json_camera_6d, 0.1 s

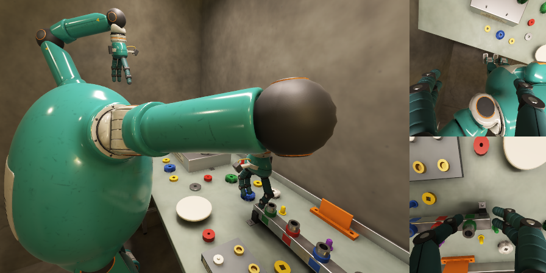R 152 187 612, -3 94 33, -44 -31 84, 51, tips 0 -35 145, 12 34 146, -12 34 146. L -361 -249 869, -3 95 32, 66 26 -70, 126, tips 0 75 145, 12 -74 147, -12 -74 147. Base. Camera 489, 3 -94 -33
{"right": {"position": [0.152, 0.187, 0.612], "rotation": [-0.895, 0.121, -0.428, -0.444, -0.308, 0.841], "gripper": 0.051, "thumb": [0.000, -0.035, 0.145], "index": [0.012, 0.034, 0.146], "middle": [-0.012, 0.034, 0.146]}, "left": {"position": [-0.361, -0.249, 0.869], "rotation": [0.748, -0.192, 0.635, 0.663, 0.263, -0.701], "gripper": 0.126, "thumb": [0.000, 0.075, 0.145], "index": [0.012, -0.074, 0.147], "middle": [-0.012, -0.074, 0.147]}, "base": [0.000, 0.000, 0.000]}

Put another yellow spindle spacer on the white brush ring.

{"right": {"position": [0.168, 0.221, 0.573], "rotation": [-0.927, 0.096, -0.361, -0.373, -0.316, 0.872], "gripper": 0.052, "thumb": [0.000, -0.035, 0.145], "index": [0.012, 0.034, 0.146], "middle": [-0.012, 0.034, 0.146]}, "left": {"position": [-0.361, -0.249, 0.869], "rotation": [0.748, -0.192, 0.635, 0.663, 0.264, -0.701], "gripper": 0.126, "thumb": [0.000, 0.075, 0.145], "index": [0.012, -0.074, 0.147], "middle": [-0.012, -0.074, 0.147]}, "base": [0.000, 0.000, 0.000]}
